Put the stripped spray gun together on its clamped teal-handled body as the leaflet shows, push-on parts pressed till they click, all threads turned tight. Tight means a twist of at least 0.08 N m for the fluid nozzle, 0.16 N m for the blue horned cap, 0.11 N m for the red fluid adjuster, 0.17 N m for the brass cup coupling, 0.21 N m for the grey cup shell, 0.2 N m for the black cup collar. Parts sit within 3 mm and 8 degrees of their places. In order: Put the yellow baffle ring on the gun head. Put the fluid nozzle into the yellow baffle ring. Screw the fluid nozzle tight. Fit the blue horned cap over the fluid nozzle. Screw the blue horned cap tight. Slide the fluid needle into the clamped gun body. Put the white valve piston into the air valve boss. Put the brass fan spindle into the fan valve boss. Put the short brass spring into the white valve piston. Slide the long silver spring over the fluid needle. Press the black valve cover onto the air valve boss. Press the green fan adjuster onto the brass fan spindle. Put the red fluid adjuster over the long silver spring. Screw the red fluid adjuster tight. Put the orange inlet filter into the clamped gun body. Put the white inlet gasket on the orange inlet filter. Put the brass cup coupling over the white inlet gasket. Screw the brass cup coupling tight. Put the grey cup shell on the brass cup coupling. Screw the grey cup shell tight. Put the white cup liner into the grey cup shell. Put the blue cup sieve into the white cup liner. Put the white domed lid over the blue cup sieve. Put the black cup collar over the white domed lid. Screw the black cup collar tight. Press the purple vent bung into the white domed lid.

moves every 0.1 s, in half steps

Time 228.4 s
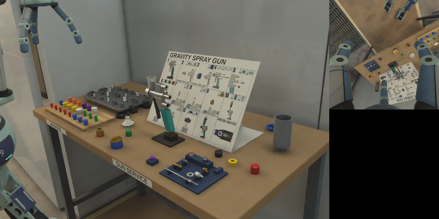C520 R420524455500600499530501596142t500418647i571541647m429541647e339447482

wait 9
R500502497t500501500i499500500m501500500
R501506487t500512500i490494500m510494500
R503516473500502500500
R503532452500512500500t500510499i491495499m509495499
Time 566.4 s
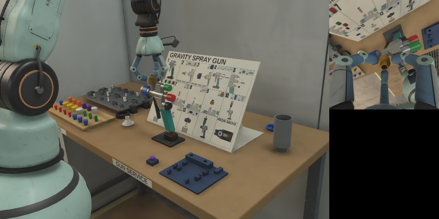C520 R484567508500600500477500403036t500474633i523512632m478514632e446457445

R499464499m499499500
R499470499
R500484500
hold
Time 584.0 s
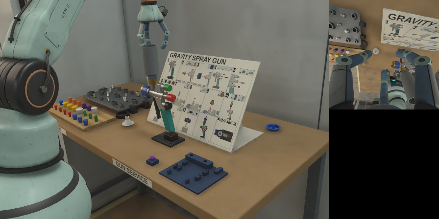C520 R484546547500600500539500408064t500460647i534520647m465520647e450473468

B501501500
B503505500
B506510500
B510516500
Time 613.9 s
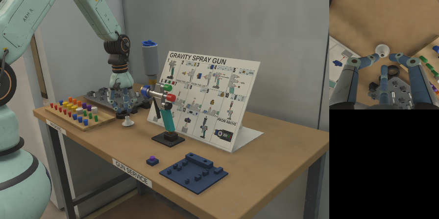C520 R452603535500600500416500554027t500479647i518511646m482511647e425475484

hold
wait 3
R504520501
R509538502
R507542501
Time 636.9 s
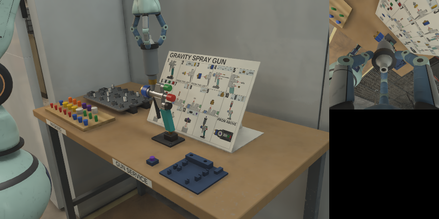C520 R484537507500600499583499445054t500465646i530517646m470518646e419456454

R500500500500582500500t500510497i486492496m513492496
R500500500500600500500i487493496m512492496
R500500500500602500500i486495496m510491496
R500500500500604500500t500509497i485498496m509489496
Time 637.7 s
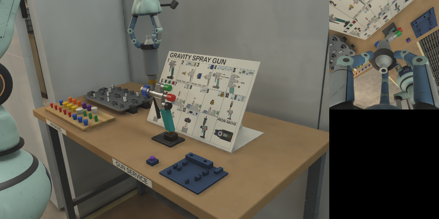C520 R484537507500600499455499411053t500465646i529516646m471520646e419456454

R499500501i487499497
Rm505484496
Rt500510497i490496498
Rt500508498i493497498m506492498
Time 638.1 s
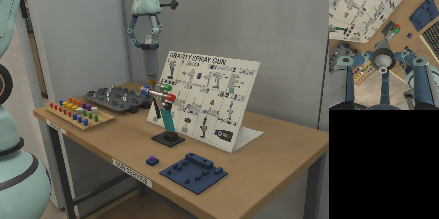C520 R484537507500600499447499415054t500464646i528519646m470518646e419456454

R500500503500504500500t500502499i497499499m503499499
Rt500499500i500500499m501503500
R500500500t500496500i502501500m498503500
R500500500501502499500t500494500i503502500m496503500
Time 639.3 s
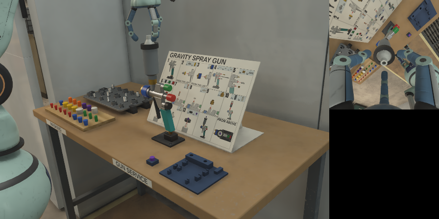C520 R484531508501600500445500417067t500458646i536521647m464522647e418455453

hold
R500500500
hold
Ri501500500m499499500
Rt500494502i505502501m494502501
Rt500482504i516509503m483509503
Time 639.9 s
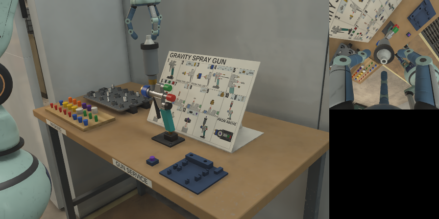C520 R484530507501600500445500417074t500455648i539523648m461522648e417455453

Rt500470502i527515501m473516501
Rt500467498i529516498m472517498
Rt500478497i520511497m481511497
Rt500489497
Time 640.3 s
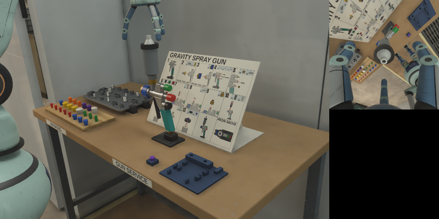C520 R484530507501600500445500417142t500420647i569540647m431540647e417455453

hold
hold
hold
R501502496t500506501i495497500m505497500
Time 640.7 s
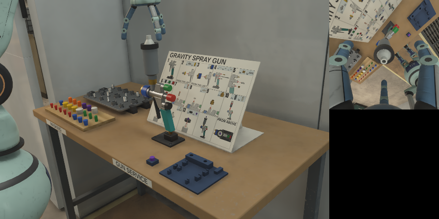C520 R484530507501600500445500417142t500418646i571540647m430540647e417455453

R502506491t500514501i490494500m510494500
R505514486t500512500i490495499m509495499
R507522480t500509499i491495499m509495499
R510530474t500505499i491495499m509495499
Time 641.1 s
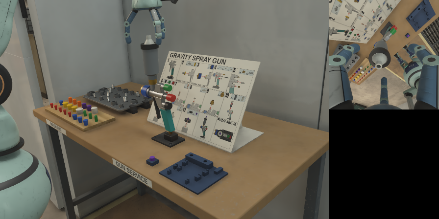C520 R485534504500600500445500417118t500433647i558533646m442533646e417455452

R512534468t500505500i490494500m510494500
R513540464500504500500t500505500i489494500m511494500
R513544461500508500500t500507500i489494500m511493500
R514548459500510500500t500508500i489494500m511494500
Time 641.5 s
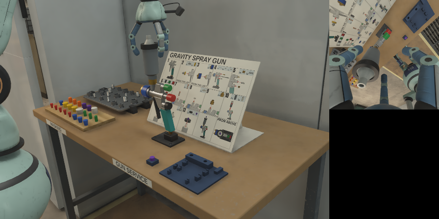C520 R488543496500600500442500419093t500440647i545526646m455526646e419455450

R513546461500514500500t500508500i489494497m511494497
R512548462500516500500t500508500i489494493m511494493
R512548462499516499500t500509500i489494489m512493488
R512548462499516499500t500509500i489493489m511494489
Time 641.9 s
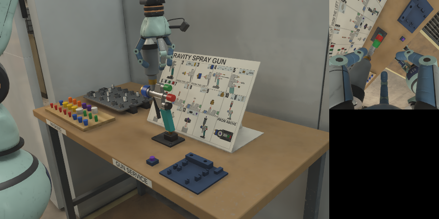C520 R491553487500600500433500426063t500451647i531518638m470517637e421455450

R509550463500518500500t500512494i490494493m509494493
R506550463500520500500t500512491i491494497m509495498
R502552464500520500500t500512488i495497499m505497499
R498552466500520500500t500512491i495497500m505497500
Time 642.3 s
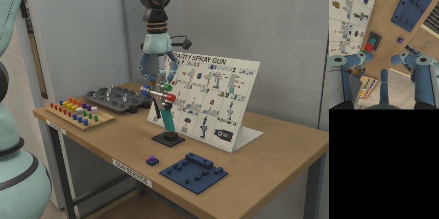C520 R492565479499600500422499437039t500466636i521512633m479512633e424457449

R494552465501520499500t500509495i496498500m504498500
R491552465501520499500t500507498
R488552468500518500500t500505500
R487552470499516499500t500505500
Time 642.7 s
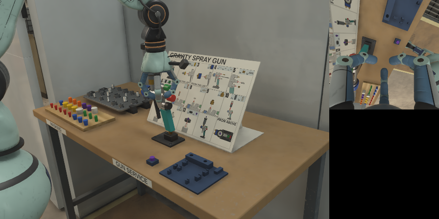C520 R490576472500600501414500449028t500476633i518510633m482510633e427458449

R484552470499512499500t500503499i499499499m501499499
R482552468500508500500t500503498i496498497m504497497
R484552470t500501499i498499499m502499499
R484552473t500503499i496498498m504498498
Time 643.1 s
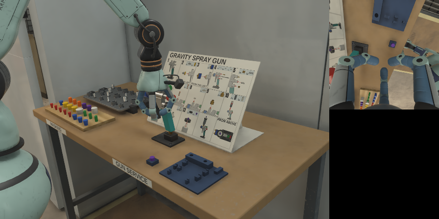C520 R487588465500600501412500453022t500479631i515509631m485509631e431460449

R484554475t500499501i502501501m498501501
R487554475t500501501
R489552477i503501502
R490546484
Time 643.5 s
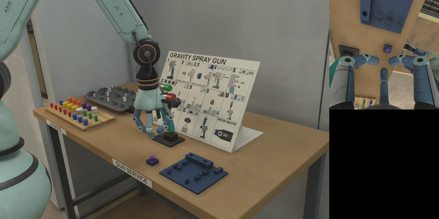C520 R484600460500600500412500453023t500480632i517510632m483509632e437463449

R492540491
R495530493
R498524496
R499516499
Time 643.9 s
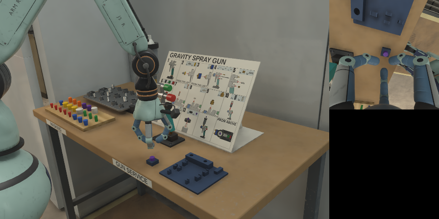C520 R483606459500600500412500453024t500480632i517510633m483510632e442467450

R500512500
R500508500
R500506500
R500504500
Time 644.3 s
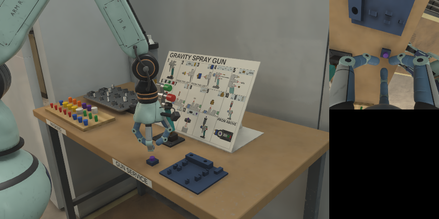C520 R483608459500600500412500453024t500480632i517510633m483510632e443468451

hold
R500502500
hold
hold
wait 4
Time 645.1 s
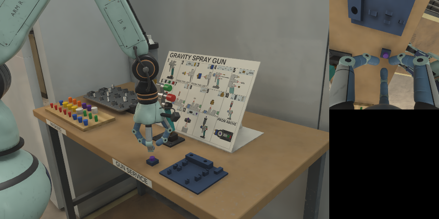C520 R483608459500600500412500453024t500480632i517510633m483510632e443468451

R497522497
R493542493
R496544496
R499534499499500499500t500505500i495498500m504498501
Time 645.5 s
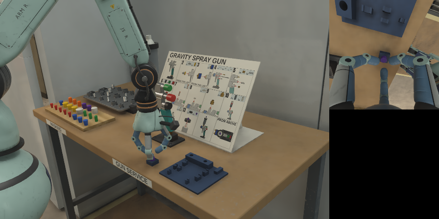C520 R482615458500600500412500453024t500480632i517510633m483510632e448472452

R500520500
Rt500505500i495498500m504498500
Rt500504500i495497500m505497500
Rt500504500i496497500m505497500
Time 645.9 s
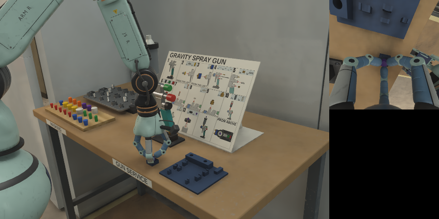C520 R482617458500600500412500453012t500486632i512507633m487507633e449474453

Rt500501500i499499500m502499500
Rt500502498i496498496m504498496
Ri495497495m505497495
R500498500i495497496
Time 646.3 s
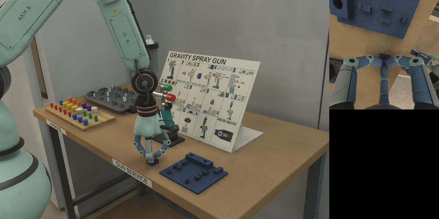C520 R482617458500600500412500453010t500486632i511506632m489506632e449474453

R500484500m504498497
R499466501t500503498
R501438508t500504498i494497497m505497497
R501414520t500505497i494497496m506497496
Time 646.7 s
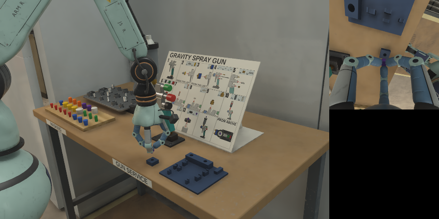C520 R482607459501600500412501453010t500486632i511506632m489506632e444469451

R504398535499490501500t500505496i493496495
R507390546500482503500t500506496i492496495m507496495
R510388549500476503500i492495494m508495495
R512386550500474500500t500507495i491495493m509495494
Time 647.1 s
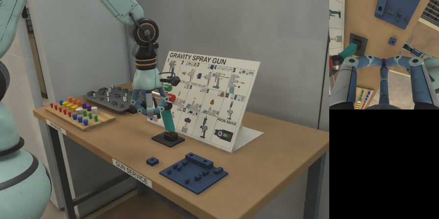C520 R484583469500600500419500441010t500486632i511506632m489506632e428458449

R511388547500474500500
R513388546500472503500i490494493m510495493
R513388546500472503500
R513386546501472501500
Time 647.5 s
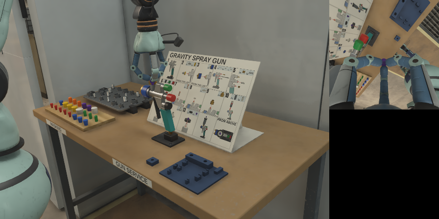C520 R486558479500600500433500426010t500486632i511506632m489506632e418454447

R511388547501472501500
R509388550500472500500
R504390559500470500500
R500400567500470503500
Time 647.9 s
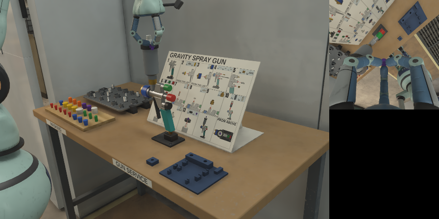C520 R487534491501600500450500413010t500486632i511506633m489506632e414452446

R493414577500480503500
R488436580501490501500
R487470566
R490498545
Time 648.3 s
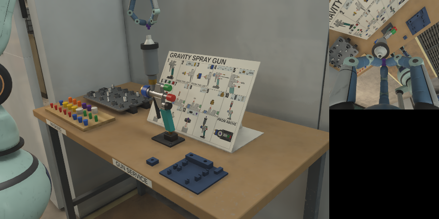C520 R485523506500600500457500410010t500486632i511506633m489506632e417454451

R496512523
R499514507
R500510500
R500506500500500500500
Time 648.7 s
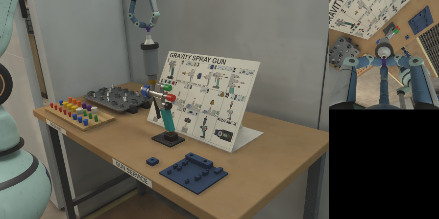C520 R484525508500600500457500410010t500486632i511506633m489506632e417455453

Ri490494492m509494493
hold
hold
hold
hold
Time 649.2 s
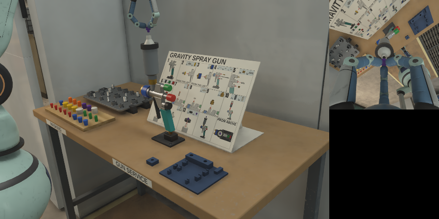C520 R484525508500600500457500410010t500486632i511506632m489506632e417455453

R500506500499500499500
R499514499496500499500
R499516499496500499500
R500518500
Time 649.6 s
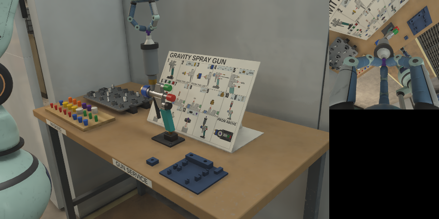C520 R484528507501600498457498410010t500486632i511506632m489506632e418455453

R500520500
R500524500
R500522500
hold
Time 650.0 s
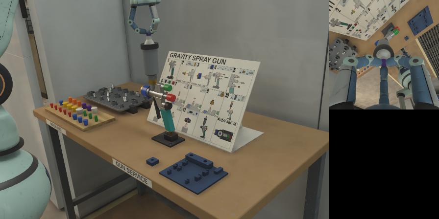C520 R484530507501600498457499410010t500486632i511506632m489506631e418455453

R500506500
R501502501
R501500501
R500498500
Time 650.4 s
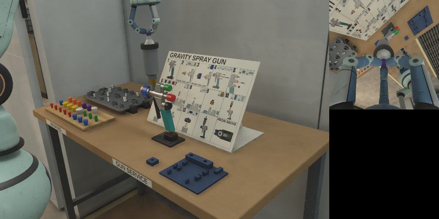C520 R484530507501600498457498410010t500486632i511506632m489506632e418455453

R500496500
hold
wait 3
R500498500500502500500t500504497i495497497m504497497
Rt500500499i499500500m501500500
